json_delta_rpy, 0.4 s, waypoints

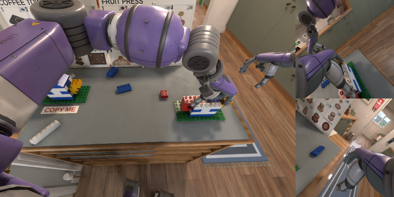R 604 -303 95, 0 0 -100, 90 43 0, 73, tips 15 3 124, 24 91 125, 6 91 125, -10 40 66. L 420 -133 100, 2 1 -100, -29 96 0, 72, tips 15 12 123, 15 -106 124, 6 -43 72, -10 -40 64. Base. Head 15 55. Camera 159 19 434, 55 15 -82, 26 -96 0

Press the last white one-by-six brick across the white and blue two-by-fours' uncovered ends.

{"right": {"position": {"x": -0.1, "y": 0.1, "z": -0.1}, "thumb": {"thumb_x": 0.0, "thumb_y": 0.6, "thumb_z": -0.1}, "index": {"index_x": 0.0, "index_y": -0.7, "index_z": 0.0}, "middle": {"middle_x": 0.0, "middle_y": -0.7, "middle_z": 0.0}, "ring": {"ring_x": 0.0, "ring_y": 0.0, "ring_z": -0.6}}, "left": {"position": {"x": -10.4, "y": 26.8, "z": 16.8}, "rotation": {"roll": 0.0, "pitch": -0.1, "yaw": -6.1}, "grip": 0.76, "thumb": {"thumb_x": -0.2, "thumb_y": 0.1, "thumb_z": 0.0}, "index": {"index_x": 0.0, "index_y": 0.1, "index_z": 0.4}, "middle": {"middle_x": 0.0, "middle_y": 0.0, "middle_z": 2.0}, "ring": {"ring_x": 0.0, "ring_y": 0.2, "ring_z": 1.6}}, "base": {"forward": 0.1, "left": -0.1, "turn_left": 0.0}}
